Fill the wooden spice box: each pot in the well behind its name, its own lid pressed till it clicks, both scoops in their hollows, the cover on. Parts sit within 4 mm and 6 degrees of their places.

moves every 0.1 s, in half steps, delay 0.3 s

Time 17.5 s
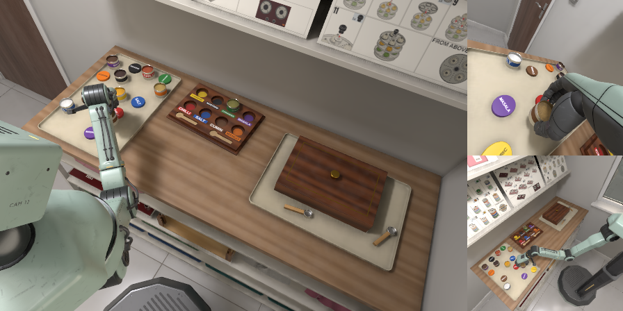C557 R396752455502600501472500596045t519524648i530588649m508588649r486552568e428732351

R608500509501502496500
R607498511
R607498511500500497500
R608498509500500497500
R608500509500500497500
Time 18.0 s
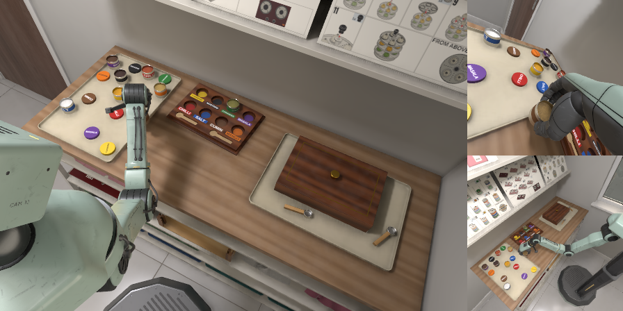C557 R426753458505600501473500596045t519524648i530588649m508588649r486552568e441732352

R608500509501500496500
R608498512
R607500511
R608500509501502498500
R608500509502502497500
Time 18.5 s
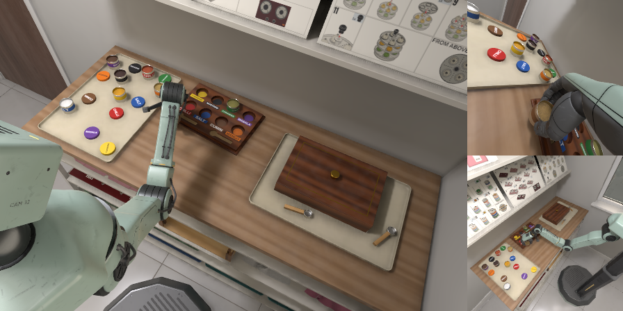C557 R456752461507600502473500596045t519524648i530588649m508588649r486552568e454729355

R606502508501500496500
R601504508
R588506508
R562508506
R536508503
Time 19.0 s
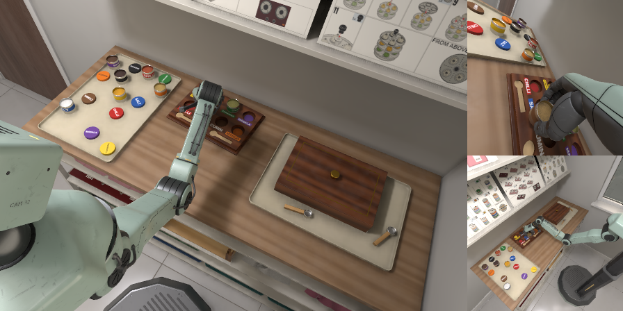C557 R486753463509600502473501596045t519524648i530588649m508588649r486552568e468723358

R514504501
hold
R500498500
hold
hold
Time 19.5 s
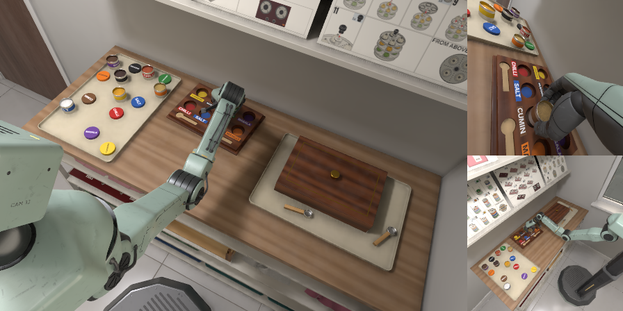C557 R498755465509600502473501596045t519524648i530588649m508588649r486552568e473720359

hold
hold
R500508500502500501500
R500516500
R500516500
R498510499t500527493
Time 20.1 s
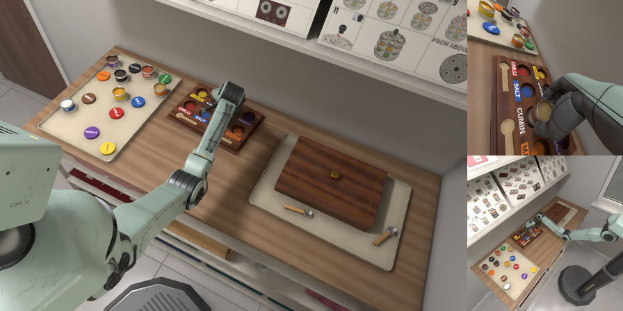C557 R498756465509600503473500596045t519524648i530588649m508588649r486552568e473720359

R494506498
R491502498
R498504499499500507500
R506508499497500513500
R510510503496500512500
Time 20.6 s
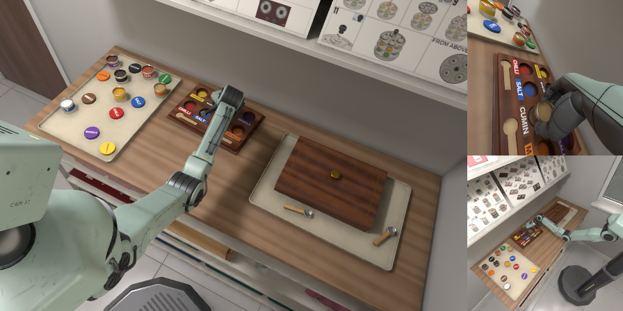C557 R497759465509600503473500596045t518524648i530588649m508588650r486552568e472721358

R508510503497500510500
R504506501
hold
hold
hold
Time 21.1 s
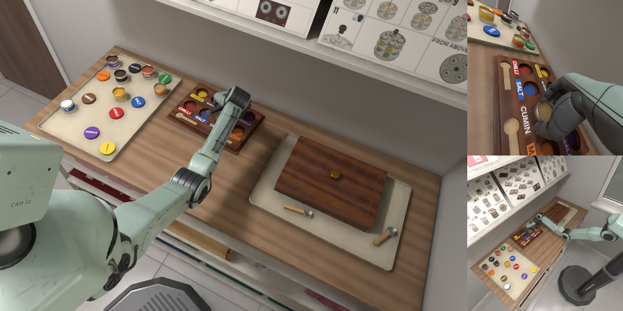C557 R499761465499600500473500596045t518524648i530588649m508588650r486552568e476718360

R500504500t502520496i499490498m500489497
Rt501507499i500496499m500496499
R498502499t500499500i500501500m500501500
R500496500
R500482500i500501500m500501500
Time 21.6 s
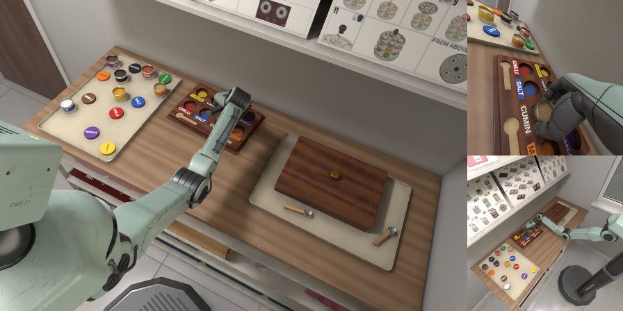C557 R499762465499600500473500596046t518523648i530588649m508588650r486552568e476718360

R500462500t500500499i500501500m500501500
R500434500t500498500i500503500m500503500
R500414500m500502500r500500501
R500426500t500495500i500505500m500505500r500498505
R500452500498498499500t501496500m500503500r500497508
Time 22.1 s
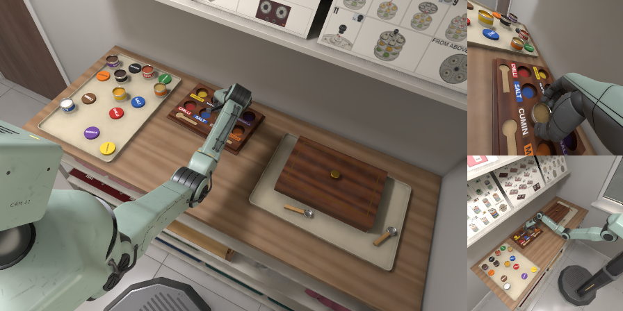C557 R499753465500600501473499596050t518522648i531591650m508591650r486552568e476716361

R500476500r500497508
Rr500499506
hold
Rr500500502
hold
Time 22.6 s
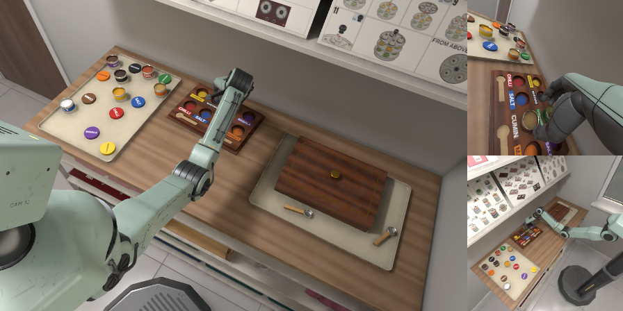C557 R499742465500600500472500596060t519517648i531595650m508595650r487549577e477713363

B502500506
Rr500500501 B504500516
B507500527
R496502502 B510500537
B512500545
B514501552
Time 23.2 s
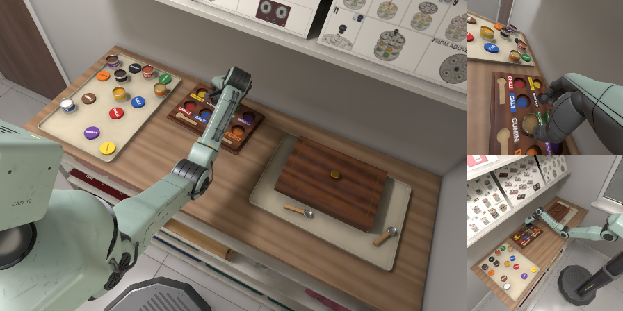C557 R494741468500600500469500595060t519517648i531595650m508595650r487549580e475713367

B515501558
R499500502 B516501560
B516501561
B516501560
B515501557
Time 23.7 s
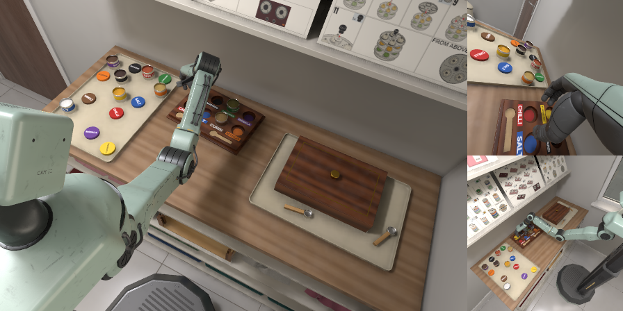C557 R459742482500600500452500587060t519517648i531595650m508595650r487549580e460713380

B514501551
B512501544
R501498498 B510500536
B507500526
B504500516
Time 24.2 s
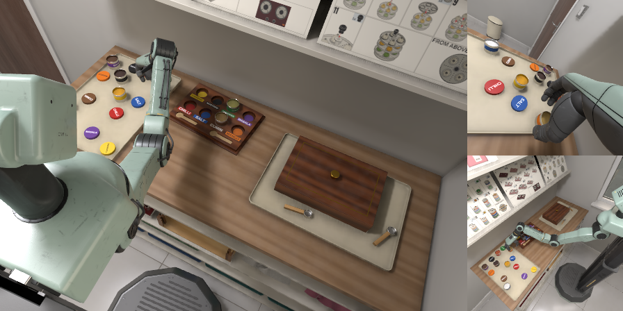C557 R419742491500600500434500575060t519517648i531595650m508595650r487549580e442713391

R504498498
hold
R503500500
hold
hold
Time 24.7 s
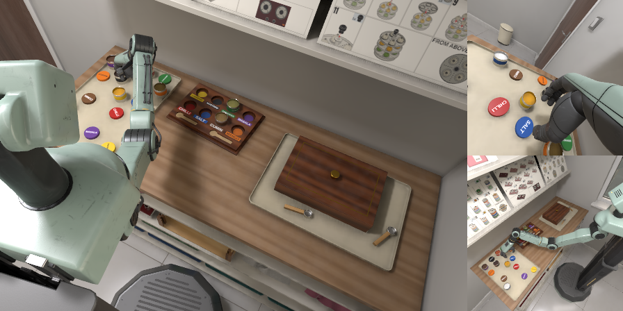C557 R406741491500600500429500570060t519517648i531595650m508595650r487549580e438713393

hold
hold
R509502505500502500500
R521508512500508500500
R539516521500518500500
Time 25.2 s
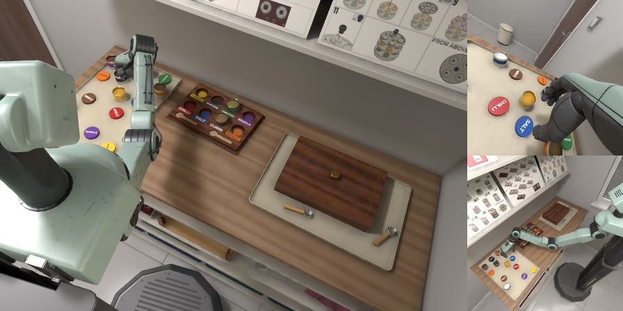C557 R406742491500600500429500570060t519517648i531595650m508595650r487549580e438713393

R554522528500528500500
R562524531500534500500
R564524533500534500500
R561526533501534498500
R553528530501532498500
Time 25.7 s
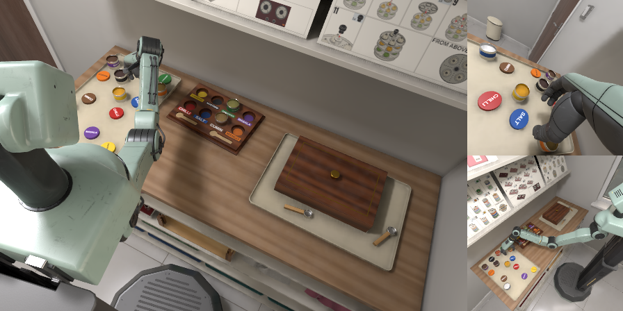C557 R416746497500600500441500581060t519517648i531595650m508595650r487549580e442713393

R538524520503522500500
R521518512503510500500
R509512505501504498500
hold
hold
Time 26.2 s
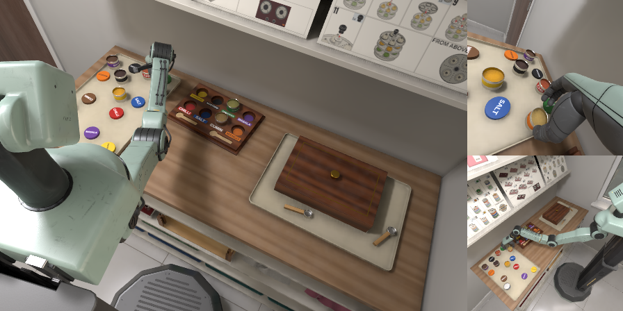C557 R430753504499600500465500593060t519516648i531595650m508595650r487549580e445712393

hold
hold
hold
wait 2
R500510500
R500522500t500502500i500499500m501498500
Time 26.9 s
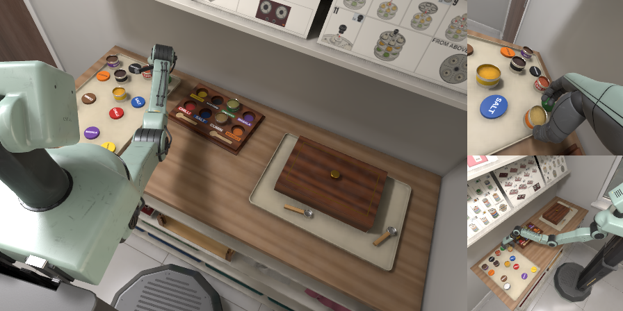C557 R431754504500600500465500594060t519517648i531595650m508595650r487549580e445713393

R500534500t500505500i500495500m501495500
R500540500m500495500
R500534500t500504500i500496500m500495500
R500522500t500504500i500496500m500495500
R500510500t500499500i500496500m500499500
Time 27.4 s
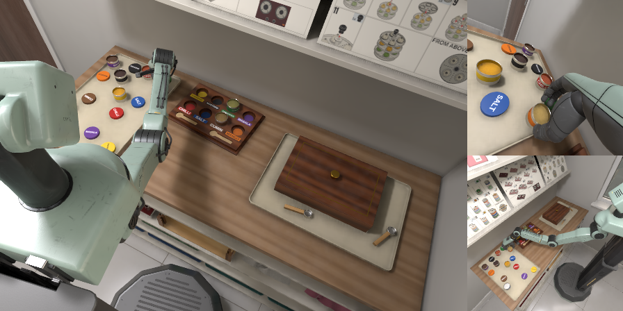C557 R431760505500600500465500594052t519520648i531591650m508591650r487549580e445714393

Ri500496500m500501500
Rt501505500i500499500m500497499r500500499
R500498500t502518498i499495499m500491498r500500497
R500488500t502527494i499490498m499487496r500500496
R501472498t502528494i499488498m499486496r500500496
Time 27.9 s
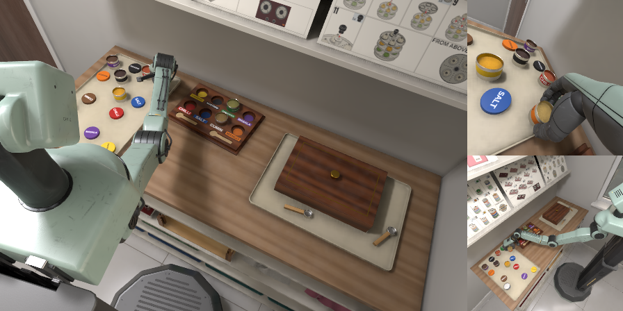C557 R431763505500600500465500594049t519520648i531588650m508589650r487549580e445714392

R508450496t502528493i499486497m499484495r500500497
R519434489r500500497
R544436474500502500500r500500497
R569448458500504497500r500501497
R583464451500504497500r500501497
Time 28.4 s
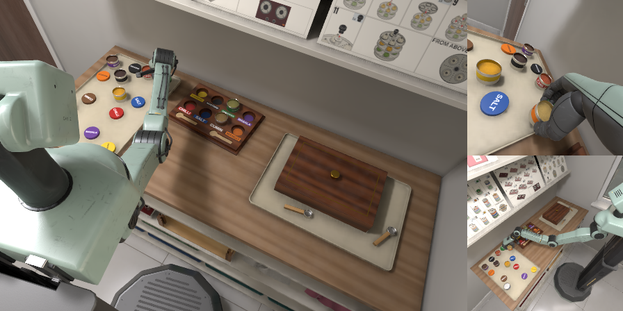C557 R433753504500600501465500594045t520524648i531587650m508588650r487549574e446714392

R588476447500506497500
R591486447498506496500r500501497
R591492447497506498500
R592496445498506499500
R592498445500504497500t501528493m500485496r500501499
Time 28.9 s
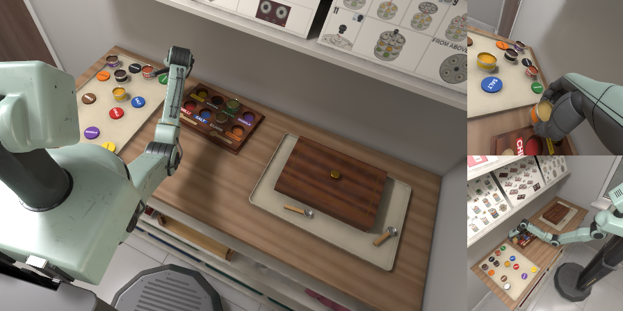C557 R455744490503600502470499595045t520524648i531587650m507588650r487550570e455722384

R592500445498504496500
R592500445498506496500
R592500445500506497500
R590502444500506497500
R589504446500506497500
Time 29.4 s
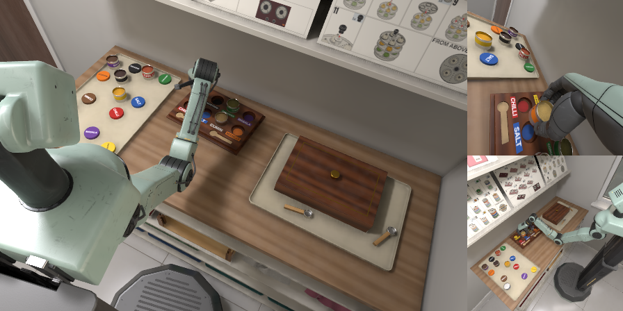C557 R480743475506600502475500597045t519524648i531587650m508588650r487551568e465728375

R591508447498506496500
R589512448498506496500
R583518451500504497500
R565530460500502497500
R542540472
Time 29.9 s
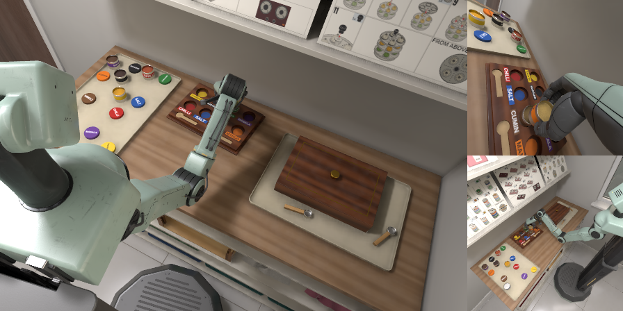C557 R505745460508600502481500598045t519524648i531587650m508588650r487551568e475732366

R520538488
R505528497
R500516500
hold
hold
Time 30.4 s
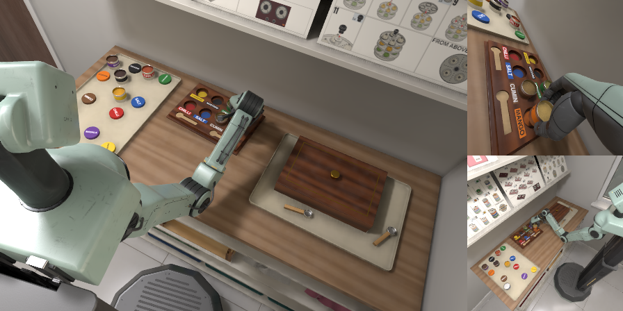C557 R516754454509600502481500598045t519524648i531587650m508588650r487551568e477734360

R497498500500502500500
hold
hold
hold
R500508500
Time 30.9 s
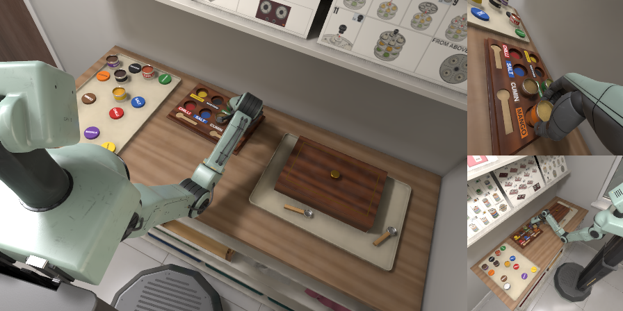C557 R515755454509600501482500598045t519524648i531587650m508588650r487551568e477735360

R499516502503498500500
R499516502
R498510499
R494506498
R493504499
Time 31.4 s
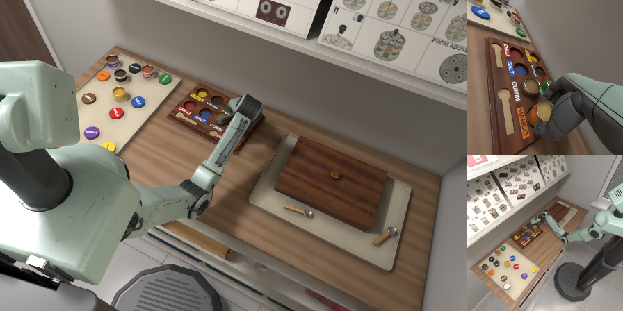C557 R515758454510600503481499598045t519524648i531587650m508588650r487551568e476736359

R497506500498500506500
R504508501497500513500
R509510502497500513500
R509512502500500510500
R504506501501502506500
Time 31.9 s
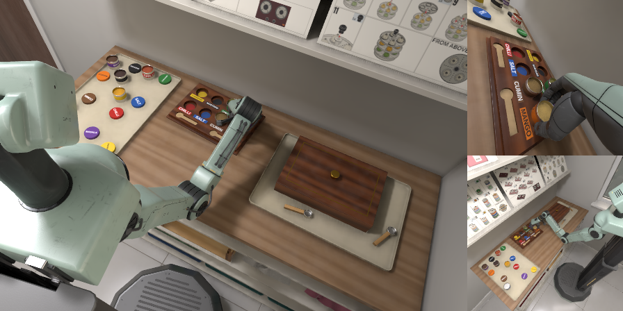C557 R515760454505600501482500598045t518524648i531587650m508588650r487551568e477735359

hold
hold
hold
R500502500t502521496i498490498m500488497
R500504500t501507499i499497499m500496499
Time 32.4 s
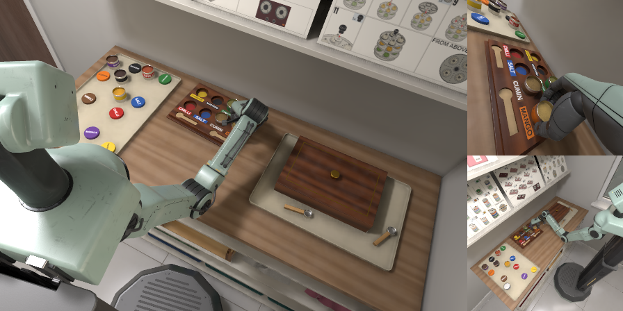C557 R515761454500600501482499598045t518524648i531587650m508588650r487551568e479734360

Rt500499500i500501500m500501500
R500498500
R500486500i500501500m500501500
R500474500t500500499
R494458501t500498500i500503500m500503500
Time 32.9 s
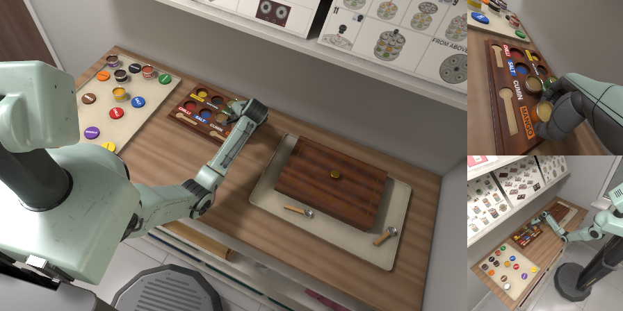C557 R515762454500600501482499598049t519521649i531589650m508589650r487551568e478735359

R482450501i500502500r500500501
R452458505t500495500i500505500m500505499r500499503
R423474510i500504500r500498507
R405486514498502499500t501497500m500503500r500497508
R398490513498504499500t501499500r500499507
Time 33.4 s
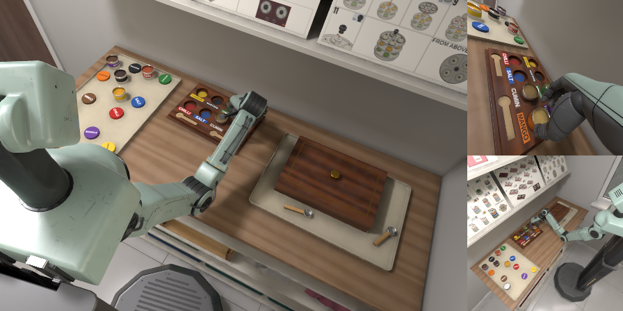C557 R510751455500600501483499598055t518519648i531592650m508593650r487551569e478733362

R395494513499504502500i500501500r500499505
R395498513499504502500r500500503
R396498515500504500500
R395498516502504501500
R394498515500504503500
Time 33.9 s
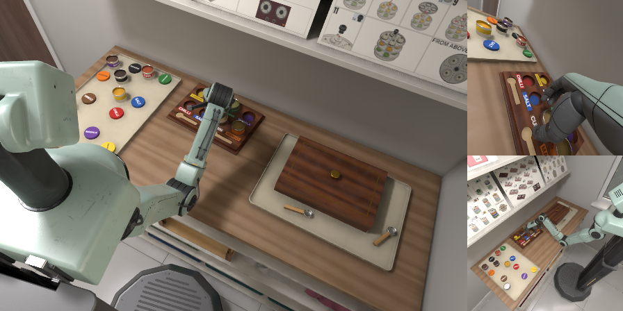C557 R482749459501600500486500599061t519516648i531595650m508596650r487548579e464738362

R395500513499506502500
R396502512500506500500
R395500513500504500500
R395500513500504500500
R396500515502504501500
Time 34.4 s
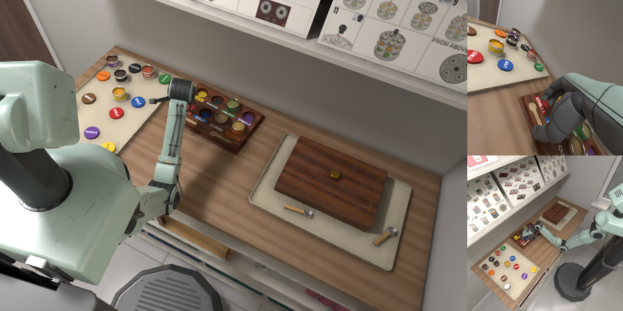C557 R453749463500600500491500600061t519516648i531595650m508596650r487548579e451740362

R396500515502504501500
R395500513500504500500
R395500513500504500500
R395500513500504500500
R395498513502504501500
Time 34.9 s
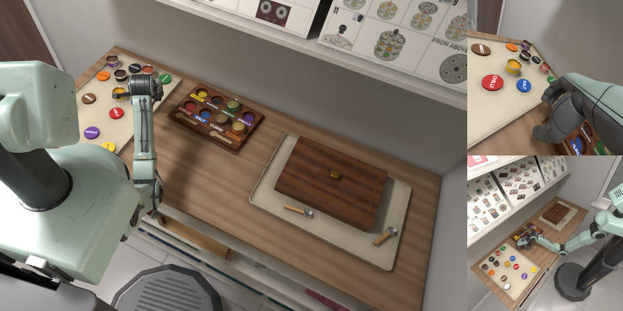C557 R423749466501600500496500600061t519516648i531595650m508596650r487548579e437738365

R396498515502506501500
R396500515
R395500513500504500500
R395500513500506500500
R395500513502504501500
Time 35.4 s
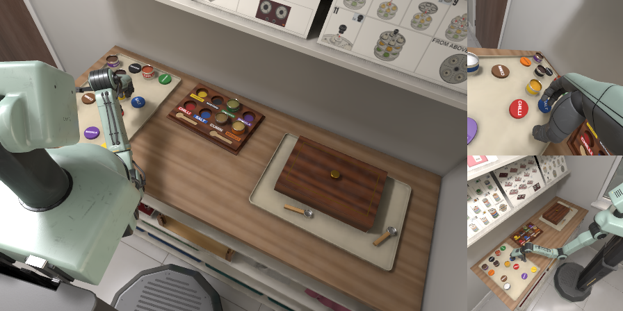C557 R394749470501600500500500600061t519516648i531595650m508596650r487548579e423733369

R398500513502504501500
R398500513502504501500
R396504515502504501500
R396506515502504501500
R405510514502504501500
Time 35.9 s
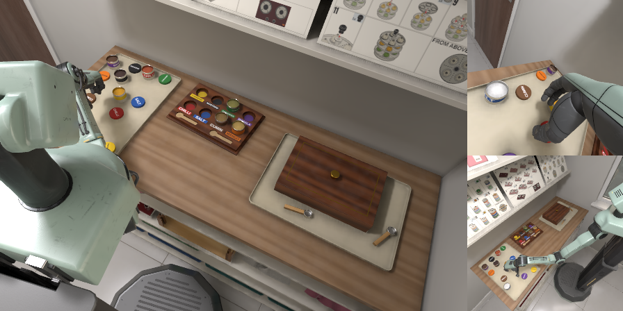C557 R365749474501600500505500600061t519516648i531595650m508596650r487548579e407723375

R417514511
R445516508
R472516503
R492510501
hold
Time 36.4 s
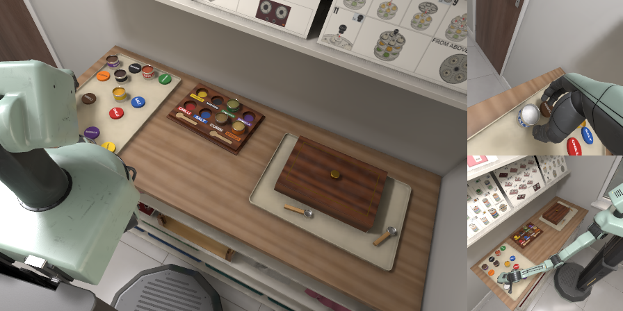C557 R341752477501600500508500600061t519516648i531595650m508596650r487548579e393709379

hold
hold
hold
hold
R498512499
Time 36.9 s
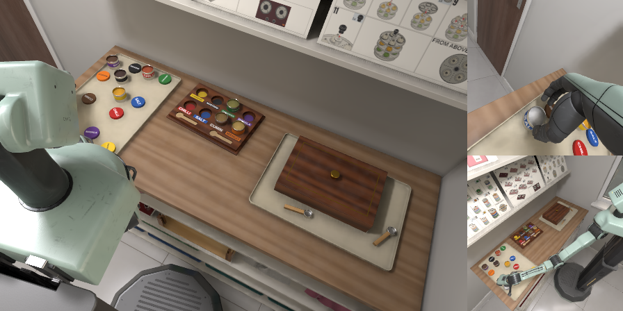C557 R339754477500600500508500600061t519516648i531595650m508596650r487548579e393709379

R497524498t500502501i500498501m500498500
R498534499t500505501i500495501m500495500
R500538500t500505500i500495500m500495500
R500532500499502502500t500505500i500494500m500495500
R500520500t500500499i500494500m500495500
R500508500t500499500i500494500m500495500
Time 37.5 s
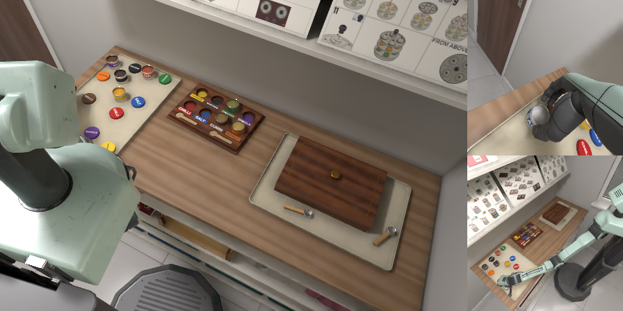C557 R339760477500600500508500600054t519519649i531592650m508593650r487548579e393710378

Ri499498500m501500500
Rt501512499i499496499m500497499r500500499
Rt502524496i499491498m500492497r500500496
Rt502530493i499487497m499487496
Ri499486497r500500496
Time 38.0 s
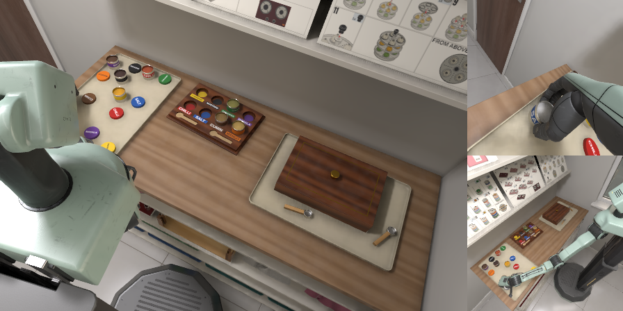C557 R339763477500600500509500600049t519519649i531587650m508588650r487548579e393710378

Rt502529493i498484496m500486496r500500497
Rr500500497
R500498500r500501497
R503486500
R508474499t503529493r500501497
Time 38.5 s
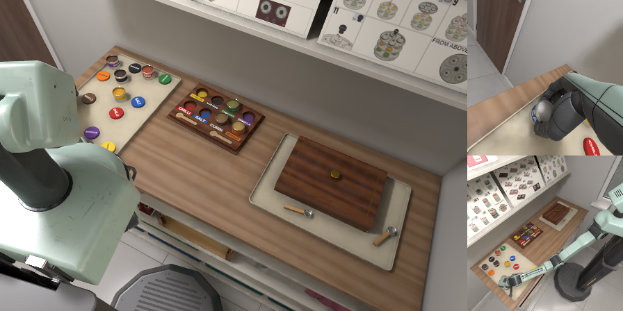C557 R339764477500600500509500600045t519523649i531586650m508587650r487549574e393710378

R536464500
R565460498r500501497
R590468500500500497500
R602478500
R608488499500500497500
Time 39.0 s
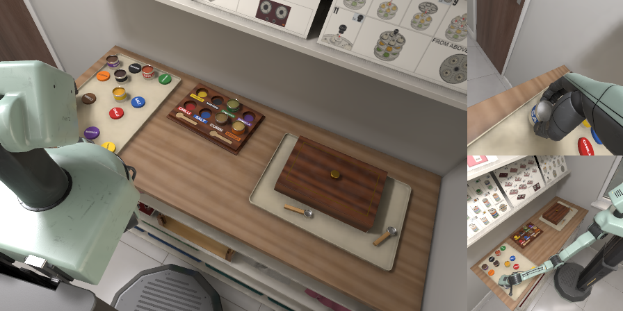C557 R342759477500600500509500600045t519523649i531586650m508587650r487550570e395712378

R609492497498500496500
R611496499
R611498499498500496500
R611500499
R608500499
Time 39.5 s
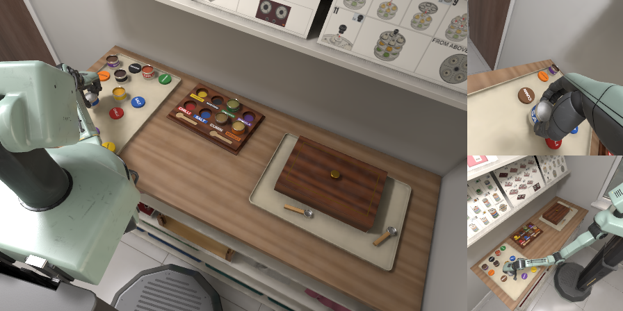C557 R373753477502600500508500600045t519523649i531586650m508587650r487551568e413726374

R608500499500500497500
R607500498498500496500
R607500498
R608500499500500497500
R608498499500500497500
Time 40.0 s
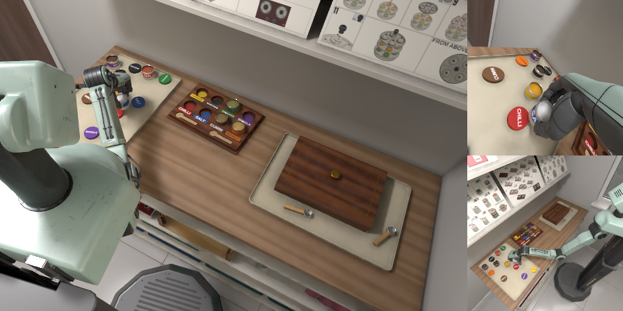C557 R403753476504600500508500600045t519523649i531586650m508587650r487551568e427732371

R607500498500500497500
R607500498500500497500
R607498498498502496500
R607500498498502496500
R608500499500500497500
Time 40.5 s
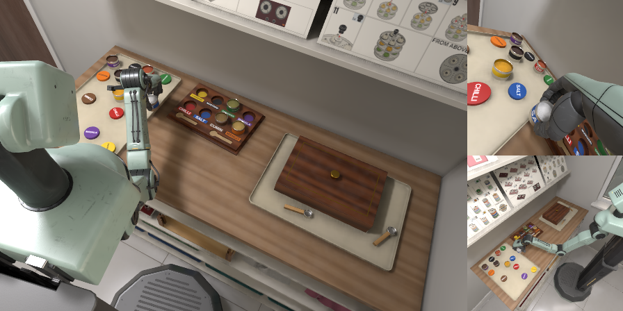C557 R433753476506600500508500600045t519523649i531586650m508587650r487551568e440735370

R608502499501500496500
R607502498
R597504498
R585506499
R561508500
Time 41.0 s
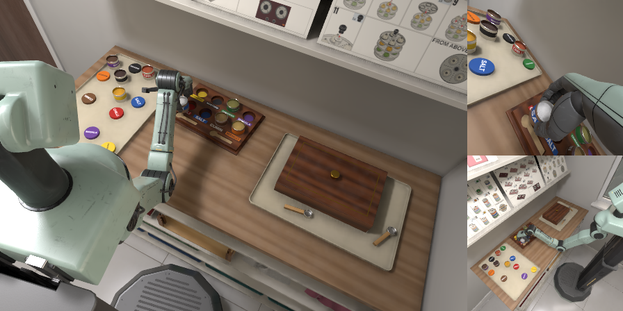C557 R463753475509600499508500600045t519523649i531586650m508587650r487551568e452735370

R537508499
R516504500
hold
hold
hold
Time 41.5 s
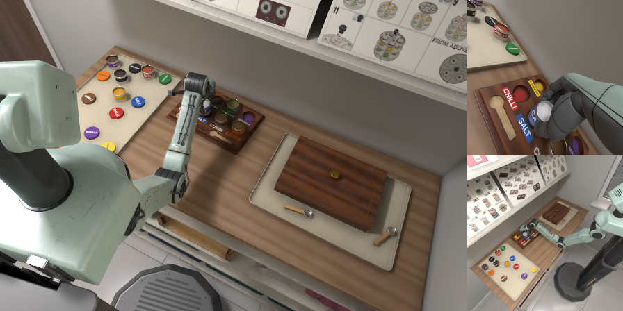C557 R481755475509600499508500600045t519523649i531586650m508587650r487551568e459734370

hold
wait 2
R498508499500500497500
R498516499501500496500
R499516502501500496500
R499510502
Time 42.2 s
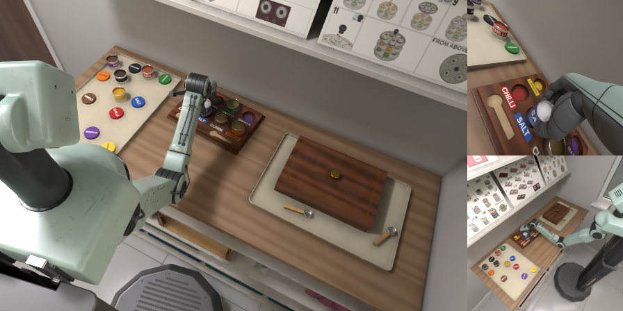C557 R481755475510600499508500600045t519523649i531586650m508587650r487551568e458734369

R494506501
R490504500
R497504500501500508500
R506506499502500517500
R510510500502500517500t505529493m499486496r500501500
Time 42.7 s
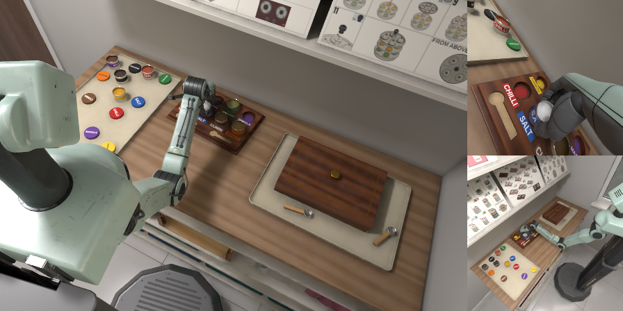C557 R480759475512599499508500600045t519523649i531586650m508587650r487551568e457735368

R510512500500500513500
R506508499
R503500500502500501500
R501498498502500501500
hold
